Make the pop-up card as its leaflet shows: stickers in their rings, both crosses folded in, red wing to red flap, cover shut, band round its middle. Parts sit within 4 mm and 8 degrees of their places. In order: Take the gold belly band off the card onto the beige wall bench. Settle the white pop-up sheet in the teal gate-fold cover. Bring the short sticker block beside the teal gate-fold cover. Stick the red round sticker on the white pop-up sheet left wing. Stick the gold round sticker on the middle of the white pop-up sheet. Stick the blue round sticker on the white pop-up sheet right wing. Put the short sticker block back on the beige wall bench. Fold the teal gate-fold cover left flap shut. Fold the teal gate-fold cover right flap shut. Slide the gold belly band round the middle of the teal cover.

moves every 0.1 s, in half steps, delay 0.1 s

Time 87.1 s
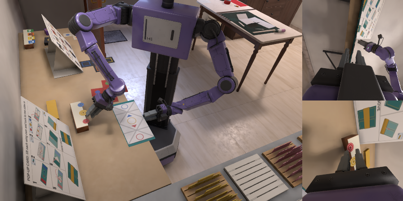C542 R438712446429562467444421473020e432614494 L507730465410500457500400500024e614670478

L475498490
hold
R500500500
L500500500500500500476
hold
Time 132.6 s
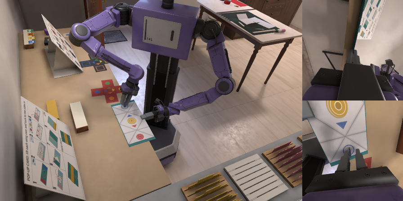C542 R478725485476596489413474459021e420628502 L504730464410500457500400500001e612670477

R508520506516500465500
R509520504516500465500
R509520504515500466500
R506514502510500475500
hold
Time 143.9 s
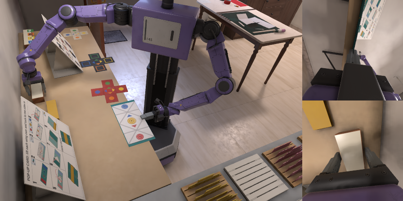C542 R348724496500600500409500458078e395626550 L504730464410500457500400500001e612671478

hold
R500500500
R500488500
R500468500
R500450500
R500444500
R500456500
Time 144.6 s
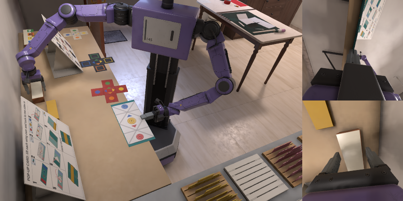C542 R348719496500600500409500458078e395623554 L504730464410500457500400500001e612671478

R500474500
R500490500
hold
hold
hold
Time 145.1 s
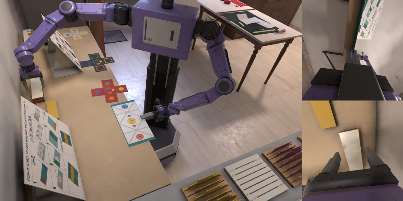C542 R348714496500600500409500458078e395622555 L504730464410500457500400500001e612671478

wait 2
R534502490500490500460
R570504482500478500460
R612506472500466500460
R631508469500458500463
R643510466500454500500
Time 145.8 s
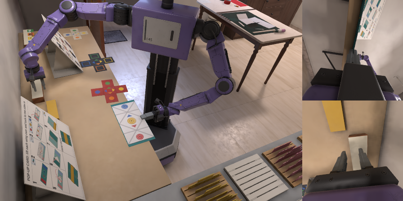C542 R360715493500600500416500446038e395622560 L504730464410500457500400500001e612671478

R645510464500452500500
R646510462500452500500
R647510464500452500500e500502480
R647510464500452500500e499502467 Le502504501
R647510464501450498500e503502455
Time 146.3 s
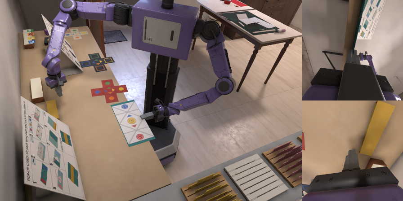C542 R391718485499600500440499420000e395622558 L504730464410500457500400500001e612671478

R646510465501450498500
R646510465500452497500
R646510465498456499500
R647508464498458499500
R647508464500460500500
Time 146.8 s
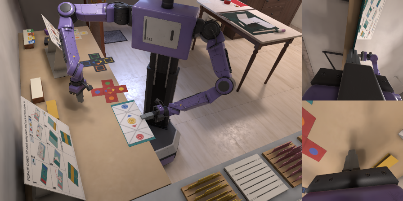C542 R423720477499600500472500404000e396622542 L504730464410500457500400500001e612671478

R646510465501460498500
R646510465501460498500
R645510464498458499500e552518394
R646508462498456499500e563520393
R646510465498456499500
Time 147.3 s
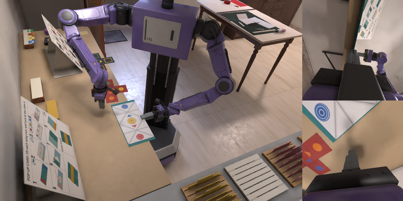C542 R454722470499600500502500400000e406623518 L504730464410500457500400500001e612670478

R646512465498454499500
R643512466498454499500
R626518470501458498500
R599524476501464498500
R559524483498476499500
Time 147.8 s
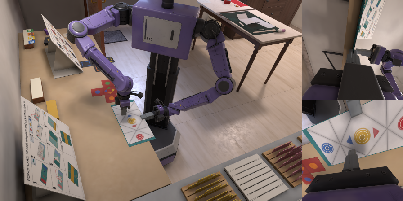C542 R484725462499600500535501406000e424627499 L504730464410500457500400500001e612670478

R527522493
R504518498498496499500
R497518500
hold
R500506500
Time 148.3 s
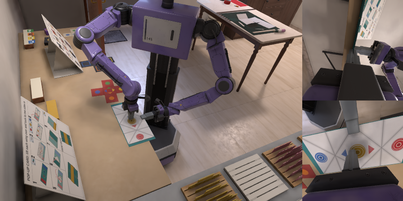C542 R489730461500600500542500409000e428630497 L504730464410500457500400500001e612670478

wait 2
R500504500
R500506500
R500510500
hold
R500512500
hold
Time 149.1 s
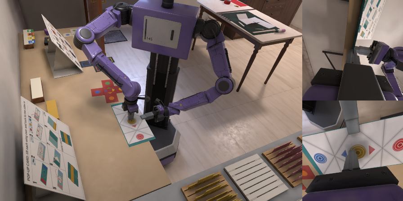C542 R489730461500600500542500409000e428630497 L504730464410500457500400500001e612670478

hold
L500500500500500500540
L500500500500500500540
L500500500500500500540
L501500498500500500521
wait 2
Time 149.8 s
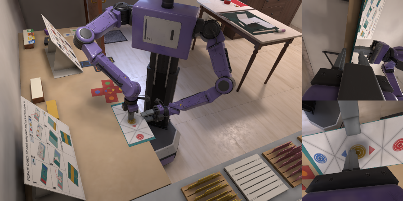C542 R489730461500600500542500409000e428630497 L504730464410500457500400500052e612670478

L506494482
L520482452
L535474421
L547478401
L549484398e524458473
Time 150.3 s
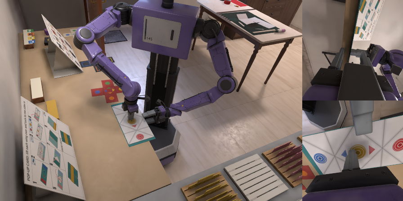C542 R489730461500600500542500409000e428630497 L508727456410500457500400500052e615665474

L546488402e518464478
L534488426498502499500e513474485
L519486457492502497500
R500510500 L505486486480500490500
L496486505461500482500
